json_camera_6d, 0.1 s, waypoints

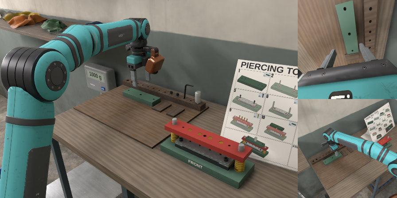R -31 -80 1188, 6 89 44, 66 -37 65, 73. Base. Camera 572, -6 -89 -45
{"arm": {"position": [-0.031, -0.080, 1.188], "rotation": [-0.748, -0.250, 0.615, 0.660, -0.370, 0.654], "gripper": 0.073}, "base": [0.000, 0.000, 0.000]}

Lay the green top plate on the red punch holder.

{"arm": {"position": [-0.042, -0.082, 1.219], "rotation": [-0.735, -0.262, 0.625, 0.675, -0.368, 0.639], "gripper": 0.072}, "base": [0.001, 0.000, 0.000]}
